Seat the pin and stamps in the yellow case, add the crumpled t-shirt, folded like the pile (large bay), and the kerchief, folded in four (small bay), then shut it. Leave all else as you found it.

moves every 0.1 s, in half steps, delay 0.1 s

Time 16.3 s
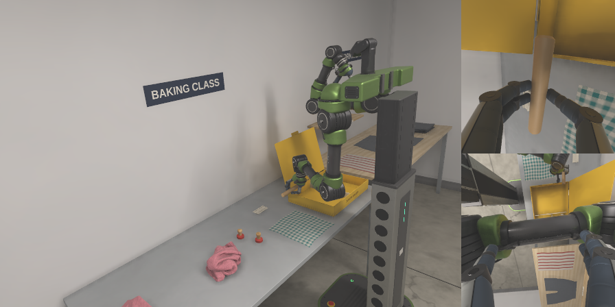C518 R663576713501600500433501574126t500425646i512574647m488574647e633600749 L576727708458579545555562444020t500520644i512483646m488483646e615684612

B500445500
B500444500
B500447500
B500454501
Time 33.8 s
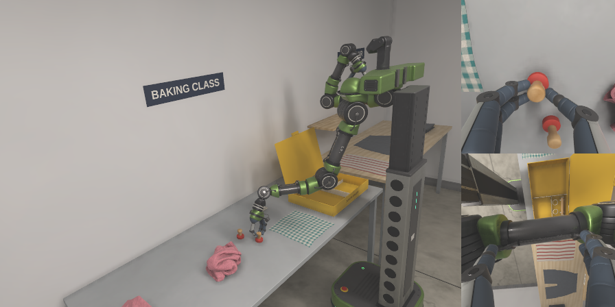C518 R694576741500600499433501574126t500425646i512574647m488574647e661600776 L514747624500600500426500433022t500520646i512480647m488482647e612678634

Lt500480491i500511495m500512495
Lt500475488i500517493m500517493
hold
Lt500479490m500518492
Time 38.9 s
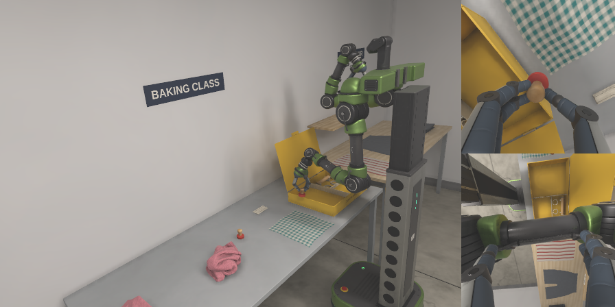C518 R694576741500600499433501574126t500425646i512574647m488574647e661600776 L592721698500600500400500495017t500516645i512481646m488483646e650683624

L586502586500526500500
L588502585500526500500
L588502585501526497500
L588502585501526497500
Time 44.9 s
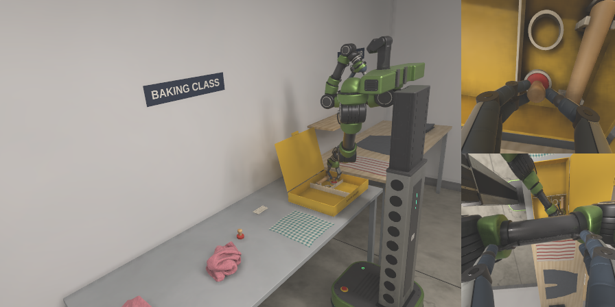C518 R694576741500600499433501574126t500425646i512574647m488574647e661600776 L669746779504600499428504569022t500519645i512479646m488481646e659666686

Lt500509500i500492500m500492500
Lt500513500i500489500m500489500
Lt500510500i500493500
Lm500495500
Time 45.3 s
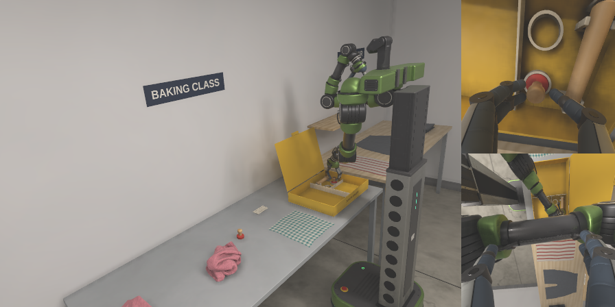C518 R694576741500600499433501574126t500425646i512574647m488574647e661600775 L669746779504600499428504569040t500529645i512471646m488472646e659666686

hold
hold
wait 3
L501484496501500502500
L501470496501500504500
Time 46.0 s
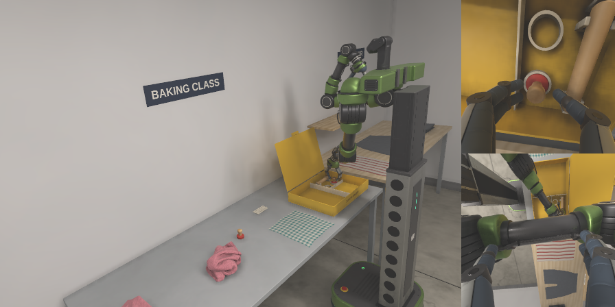C518 R694576741500600499433501574126t500425646i512574647m488574647e661600775 L669746779504600499428504569046t500532645i512469646m488469646e659667686

L502460495502500506500
L498458490503498508500
L482464473502494506500
L459468451501486504500
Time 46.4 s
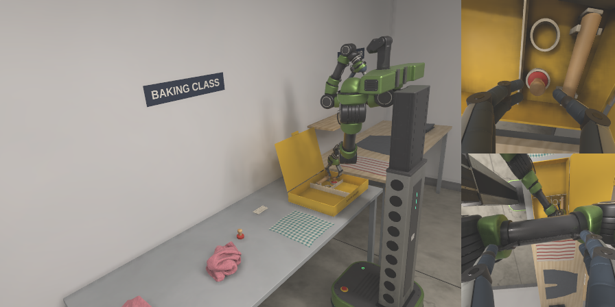C518 R694576741500600499433501574126t500425646i512574647m488574647e661600775 L668739777500600500427500568046t500532645i512469646m488469646e658669683

L445474435500482500500
L440474428500480500500
L439476426500478500500
L437478427500478500500
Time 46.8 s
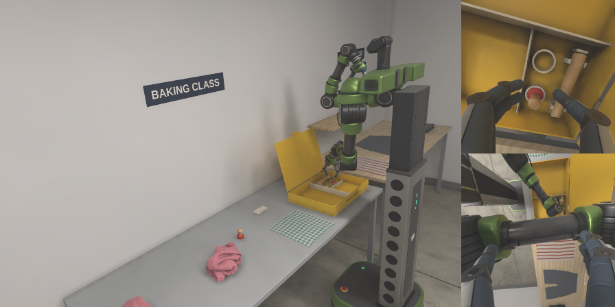C518 R694576741500600499433501574126t500425646i512574647m488574647e661600775 L658734766500600500420500559046t500532645i512469646m488469646e653676670

L429482421498476501500
L419490417498476501500
L410494411498474501500
L406496411500474500500
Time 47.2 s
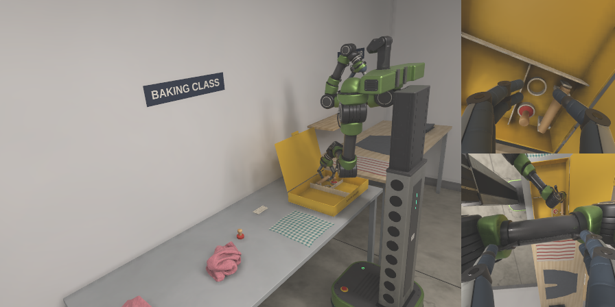C518 R694576741500600499433501574126t500425646i512574647m488574647e662600776 L646732754500600500413500549046t500532645i512469646m488469646e650679661

L406496411500474500500
L406496411500474500500
L408496410498474501500
L408496410499474503500
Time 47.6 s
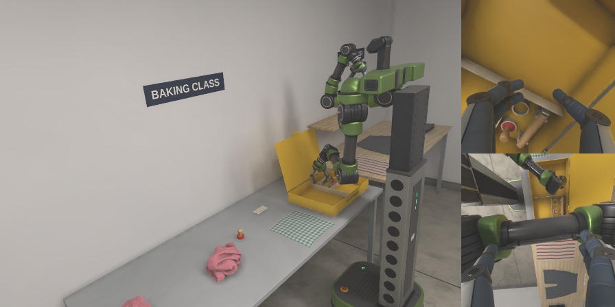C518 R694576741500600499433501574126t500425646i512574647m488574647e661600776 L628732736501600500405501532046t500532645i512469646m488469646e645683644

L408496410499474503500
L408496410499472503500
L408494410500472500500
L409496412500474500500
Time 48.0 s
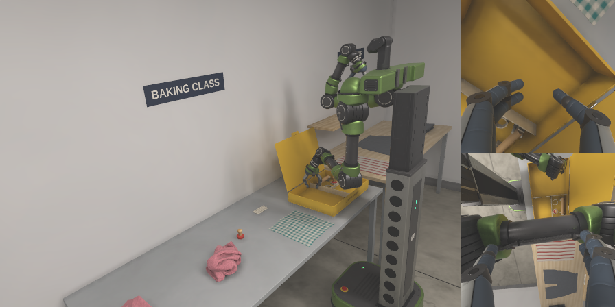C518 R694576741500600499433501574126t500425646i512574647m488574647e662600776 L614731723500600500402500518046t500532645i512469646m488469646e645684636

L408496410498474501500
L409496412499474503500
L409494412499474503500
L414496416499474503500
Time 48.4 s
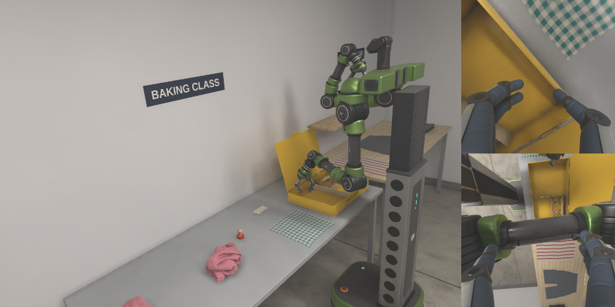C518 R694576741500600499433501574126t500425646i512574647m488574647e661600776 L595730705501600500400501500046t500532645i512469646m488469646e648683627

L440496441
L469498469
hold
hold
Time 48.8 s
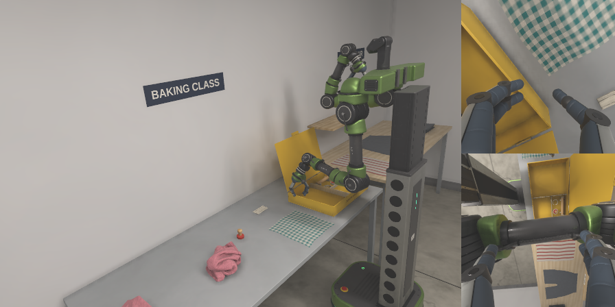C518 R694576741500600499433501574126t500425646i512574647m488574647e661600776 L587730698500600500400500493046t500532645i512469646m488469646e650683626

hold
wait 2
L502500499
L503500501
hold
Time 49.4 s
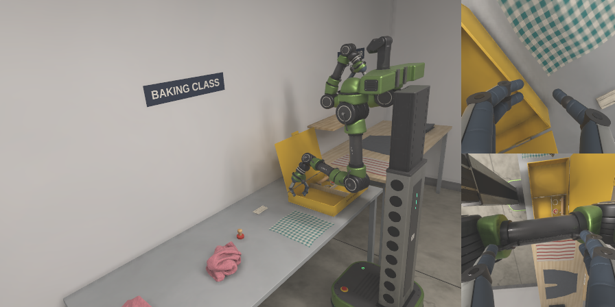C518 R694576741500600499433501574126t500425646i512574647m488574647e661600776 L587730698500600500400500493046t500532645i512469646m488469646e650683626

hold
hold
L468500476500492500500
L434502452502484499500
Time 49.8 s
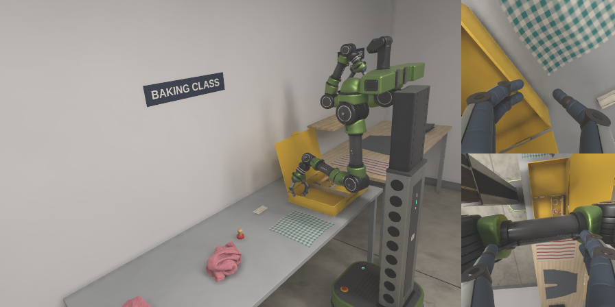C518 R694576741500600499433501574126t500425646i512574647m488574647e661600776 L587730698500600500400500493046t500532645i512469646m488469646e650683626

L406502434502478499500
L399502428500478500500
L399502428498480501500
L401502427499480503500
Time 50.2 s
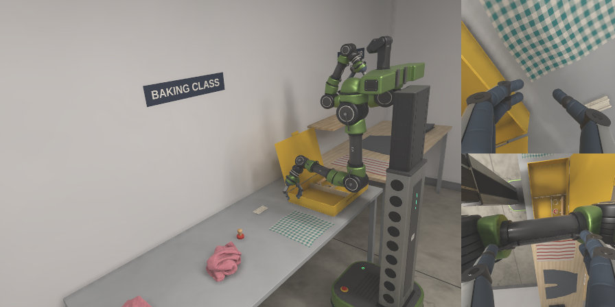C518 R694576741500600499433501574126t500425646i512574647m488574647e661600776 L572731687501600500402501481046t500532645i512469646m488469646e649684630

L402502429499478503500
L402502429499478503500
L400502430498478501500
L400502430500478500500
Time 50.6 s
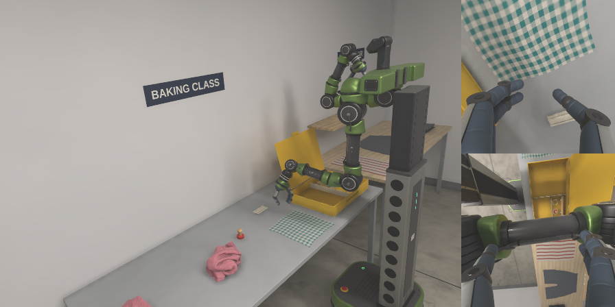C518 R694576741500600499433501574126t500425646i512574647m488574647e661600776 L556731677500600500405500470046t500532645i512469646m488469646e645684634

L400502430501478502500
L400502430499478503500
L402502429499478503500
L402502429498480501500
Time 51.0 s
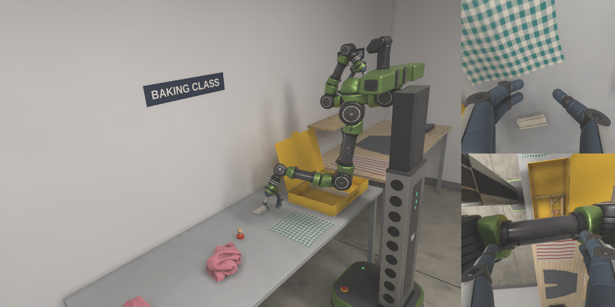C518 R694576741500600499433501574126t500425646i512574647m488574647e661600776 L536732663501600500410501456046t500532645i512469646m488469646e631682639

L402500429498480501500
L403502431498480501500
L406506440499484503500
L414510450501490502500
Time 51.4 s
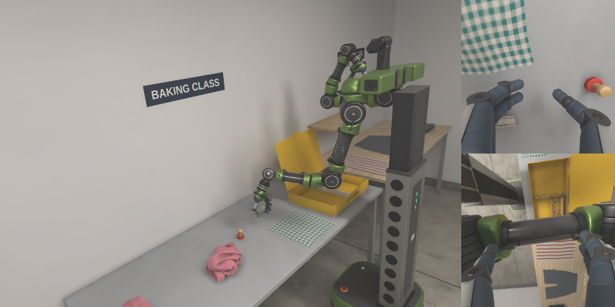C518 R694576741500600499433501574126t500425646i512574647m488574647e661600776 L519733651501600500416501445046t500532645i512469646m488469646e616679640

L419512457501494502500
L419514459
L420514461499496503500
L420514461499496503500
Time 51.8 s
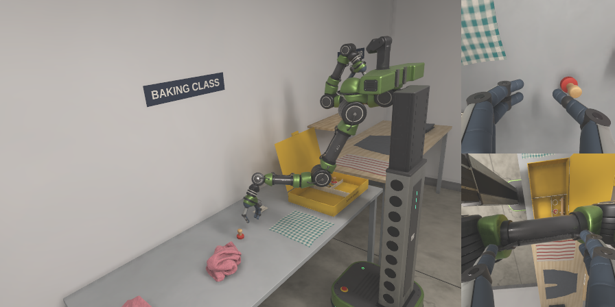C518 R694576741500600499433501574126t500425646i512574647m488574647e661600776 L504736643501600500418501442046t500532645i512469646m488469646e602673640

L420514461499494503500
L424514461
L448508474500496500500
L476502485
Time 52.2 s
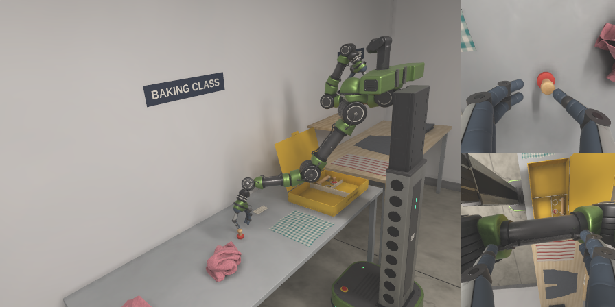C518 R694576741500600499433501574126t500425646i512574647m488574647e661600776 L491738637500600500420500440046t500532645i512469646m488469646e590666639

hold
L504496499
hold
hold
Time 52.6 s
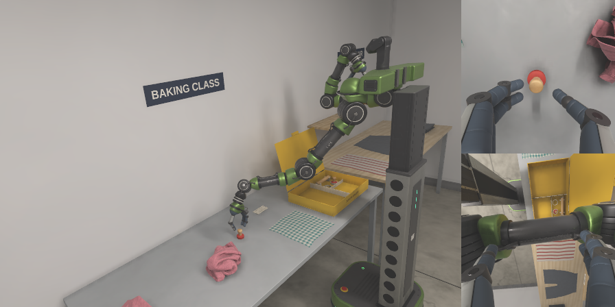C518 R694576741500600500433501574126t500425646i512574647m488574647e662600776 L488739635501600500421500439046t500532645i512469646m488469646e585662639

hold
hold
L504496501
hold
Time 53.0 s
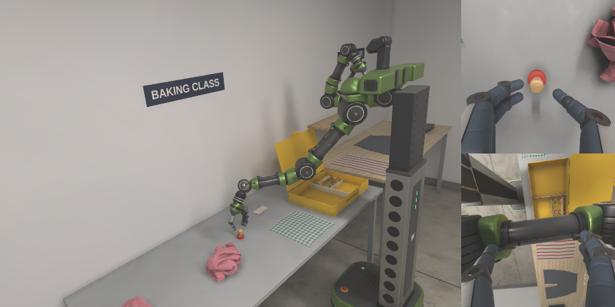C518 R694576741500600500433501574126t500425646i512574647m488574647e661600776 L488739635500600500421500439046t500532645i512469646m488469646e586663639

L504496501
hold
hold
hold
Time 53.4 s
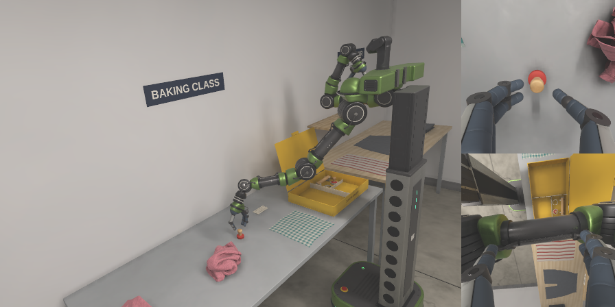C518 R694576741500600499433501574126t500425646i512574647m488574647e662600776 L488739635500600500421500439046t500532645i512469646m488469646e586663639

L501516502t500498500i500501500m500501500
L497532503t500493499i500504500m500505500
L499536503t500498500i500501500m500502500
L501528502t500493498i500506499m500506499
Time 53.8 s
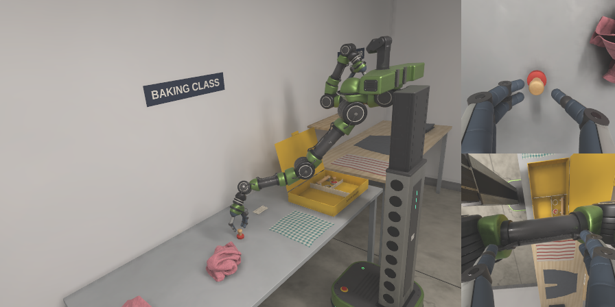C518 R694576741500600500433501574126t500425646i512574647m488574647e661600776 L487743636501600500421500439039t500528645i512471646m488472646e583660639

L503520501t500502501i500500501m500499501
L503514501
L504508501t500504501m500497501
Li500499500m500499500
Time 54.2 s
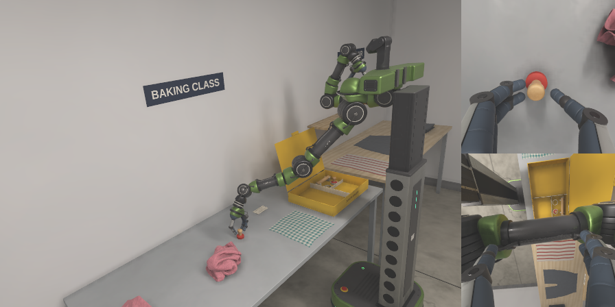C518 R694576741500600499433501574126t500425646i512574647m488574647e662600776 L487747636501600500421500439041t500529646i512472647m488472647e581659639

hold
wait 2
Lt500495500i500505500m500506500
hold
Lt500495500i500505500
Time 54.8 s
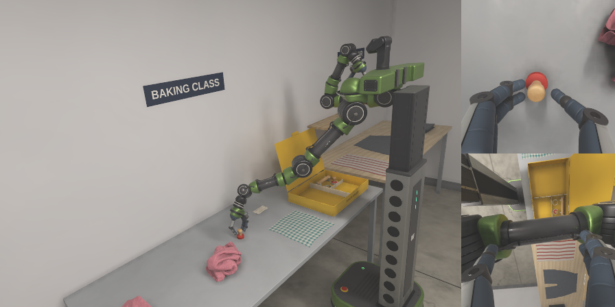C518 R694576741500600500433501574126t500425646i512574647m488574647e661600776 L487747636500600500421500439037t500528645i512473647m488474647e581659639

Lt500495500i500505500m500506500
Lt500495500i500505500m500506500
Lt500495500i500505500m500506500
Lt500495500i500505500m500506500
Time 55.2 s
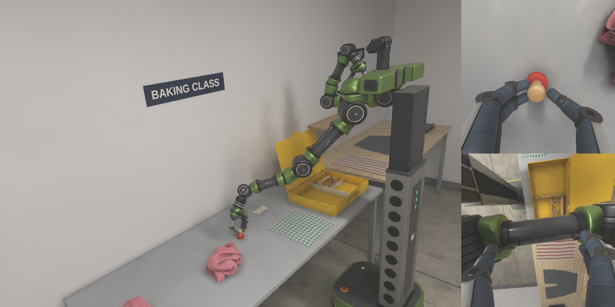C518 R694576741500600499433501574126t500425646i512574647m488574647e661600776 L487747636500600500421500439024t500521645i512480647m488481647e581659639

Lt500495500i500505500m500506500
Lt500497499i500503499m500504499
Lt500488495i500510496m500510496
Lt500480490i500516493m500516492
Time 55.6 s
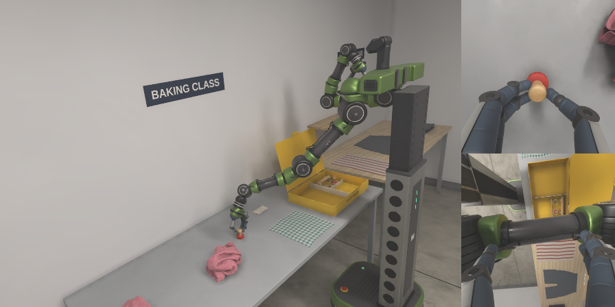C518 R694576741500600499433501574126t500425646i512574647m488574647e661600776 L487747636500600500421500439019t500519645i512482647m488484647e581659639

Lt500478489i500517493m500518492
Lt500478490i500518493m500519492
Lt500479491
hold
Lt500480491
hold
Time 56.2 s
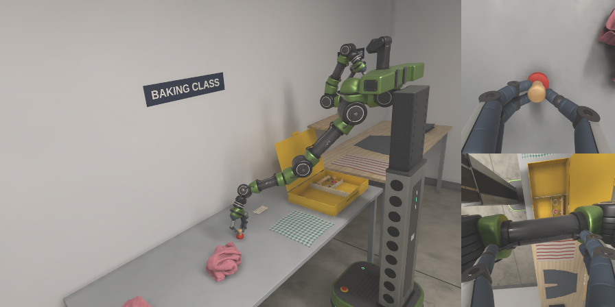C518 R694576741500600499433501574126t500425646i512574647m488574647e662600776 L487747636500600500421500439017t500517644i512482646m488484647e581659639

hold
L506484500
L509470501
L513458502
L516456503
L514456503
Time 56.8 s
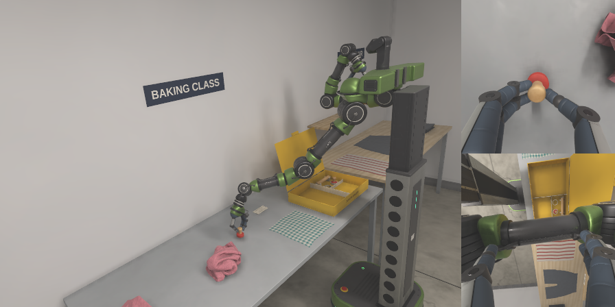C518 R694576741501600499433501574126t500425646i512574647m488574647e662600776 L488742636500600500421500439017t500517644i512482646m488484647e586663639

L517456505
L537460514500502500500
L558462524500504500500
L575466532
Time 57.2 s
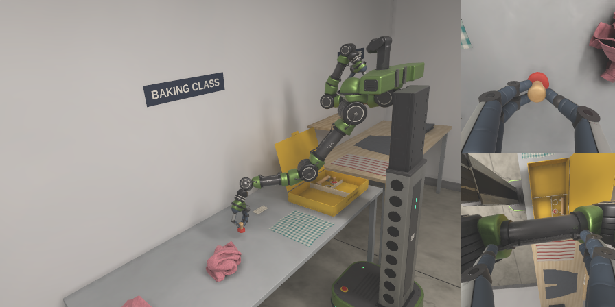C518 R693576741501600500433501574126t500425646i512574647m488574647e661600776 L492736638500600500420500440017t500517644i512482646m488484647e594668639

L579464535500504500500
L581466537500504500500
L581466537500504500500
L581466535500504500500
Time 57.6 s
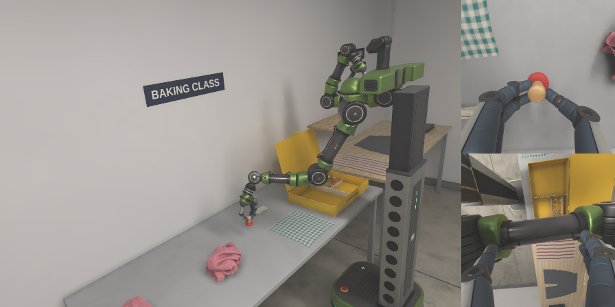C518 R694576741500600499433501574126t500425646i512574647m488574647e661600776 L505730644500600500419500442017t500517644i512482646m488484647e607676640

L579468537500506500500
L587476547501510497500
L597484556501516497500
L602490565499520498500
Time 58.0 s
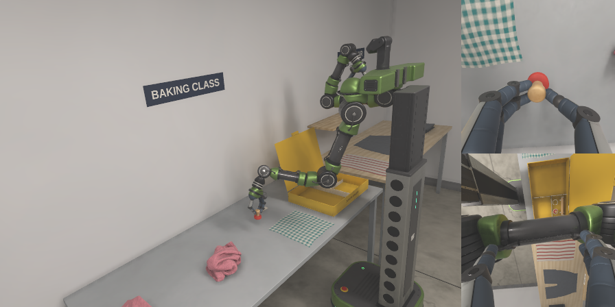C518 R694576741501600499433501574126t500425646i512574647m488574647e661600776 L518725650499600500417499445017t500517644i512482646m488484647e617679640

L605492566500522500500
L605494566500522500500
L603494567502522499500
L603494567501520497500
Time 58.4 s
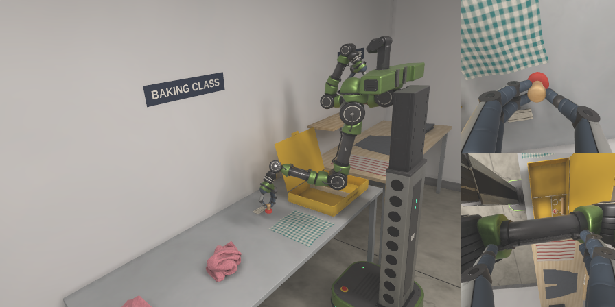C518 R694576741500600499433501574126t500425646i512574647m488574647e661600775 L538724663499600499410499457017t500517644i512482646m488484647e634683638

L603494567501520497500
L602494565500522500500
L604494564502522499500
L605494566502522499500
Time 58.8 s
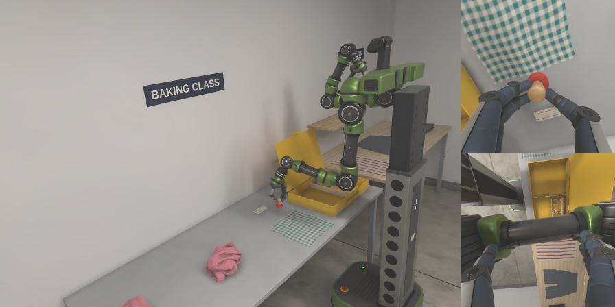C518 R694576741500600499433501574126t500425646i512574647m488574647e661600776 L555723675499600499405499469017t500517644i512482646m488484647e645684634

L597494563501520497500
L569496543499514498500
hold
hold
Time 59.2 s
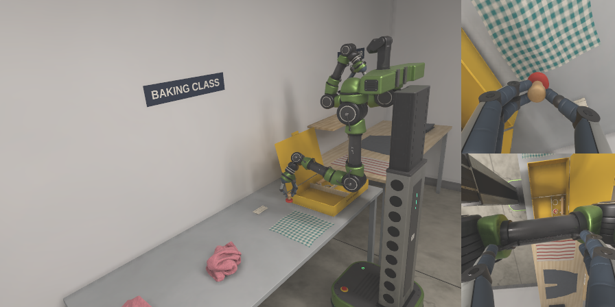C518 R694576741500600499433501574126t500425646i512574647m488574647e661600776 L570722685500600499402499479017t500517644i512482646m488484647e648684630

L502500499502500499500
hold
hold
hold
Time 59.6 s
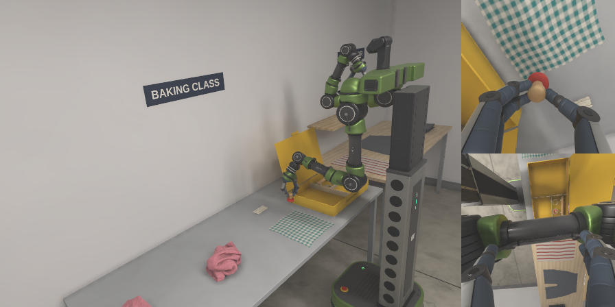C518 R694576741500600499433501574126t500425646i512574647m488574647e661600776 L571722685500600500402500480017t500517644i512482646m488484647e649684630

Lt500481492i500519492m500520491
hold
L499498498
hold
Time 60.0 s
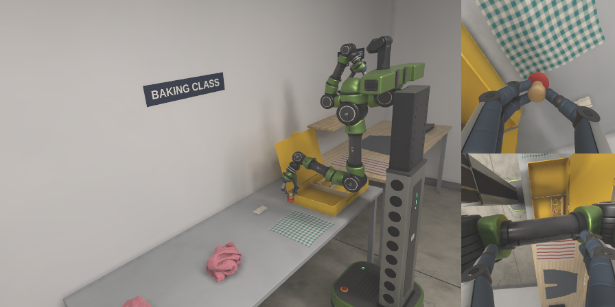C518 R694576741500600499433501574126t500425646i512574647m488574647e661600776 L571722685500600500402500480017t500517644i512483646m488484646e649684630

hold
hold
L535498521500508500500
L571496544500514500500
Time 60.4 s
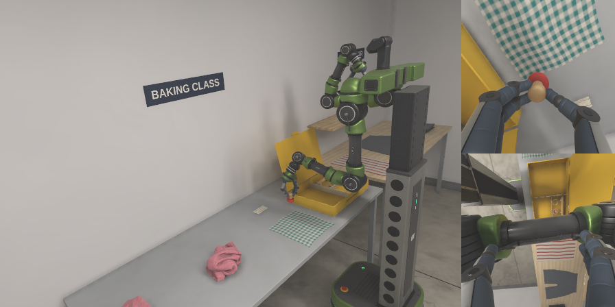C518 R694576741500600499433501574126t500425646i512574647m488574647e661600776 L571722685500600500402500480017t500517644i512483646m488484646e649684629

L599494562500520500500
L603494567500522500500
L598498571500524500500
L591502575502526499500
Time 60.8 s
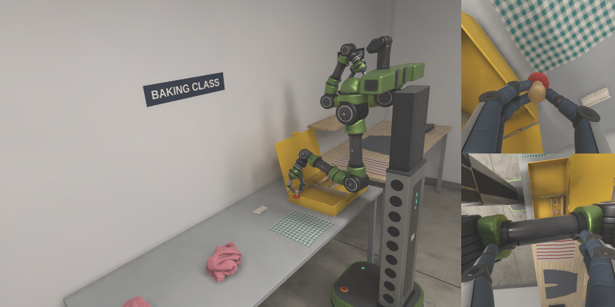C518 R694576741500600499433501574126t500425646i512574647m488574647e661600776 L586721696500600499400499491017t500517644i512483646m488484646e649683626

L587506581501528497500
L585508582501528497500
L587508581499528498500
L587506581502528499500
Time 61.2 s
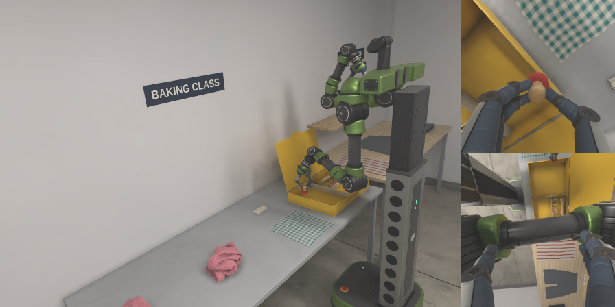C518 R694576741500600499433501574126t500425646i512574647m488574647e661600776 L600723708500600499400500506017t500517644i512483646m488484646e647684628

L587506581502528499500
L585506582502528499500
L585506582501528497500
L587506581501528497500
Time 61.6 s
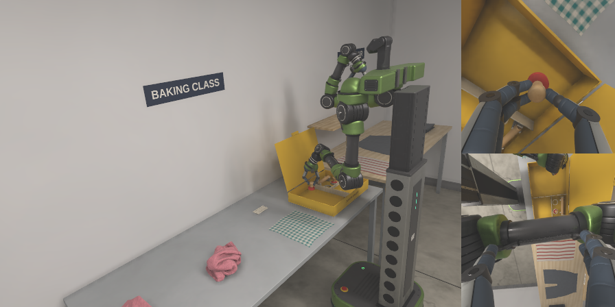C518 R694576741500600499433501574126t500425646i512574647m488574647e661600776 L616724725499600500403499525017t500517644i512483646m488484646e645684637

L587506581502528499500
L584506580502528499500
L584506580500528500500
L584508578500526500500
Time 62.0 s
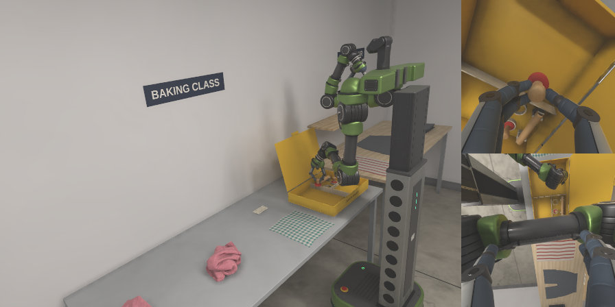C518 R694576741500600499433501574126t500425646i512574647m488574647e661600776 L629725738499600500408500539017t500517644i512483646m488484646e645683645

L572516570502526499500
L560526559501524497500
L549532553501524497500
L546536549502522499500
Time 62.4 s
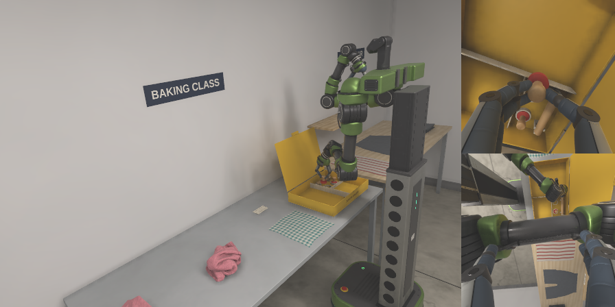C518 R694576741500600499433501574126t500425646i512574647m488574647e661600776 L643729752500600499416500554017t500517644i512483646m488484646e648680658

L546536549502522499500
L542534546502522499500
L531522531
hold
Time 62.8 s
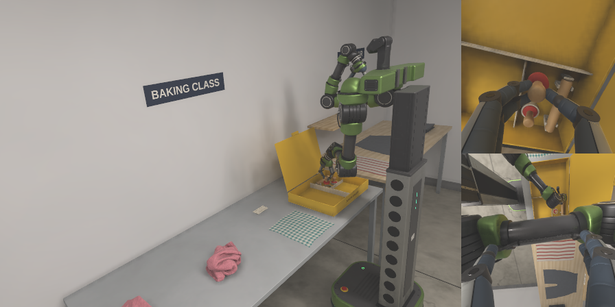C518 R694576741500600499433501574126t500425646i512574647m488574647e661600776 L651735761500600500424500565017t500517644i512483646m488484646e650678665

hold
hold
hold
hold
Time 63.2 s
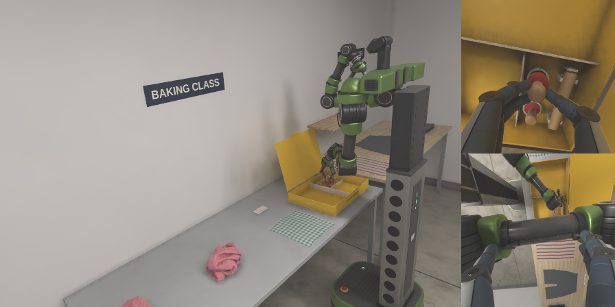C518 R694576741500600499433501574126t500425646i512574647m488574647e661600776 L652736762500600500425500566017t500517644i512483646m488484646e651678665

hold
L497498497
hold
hold
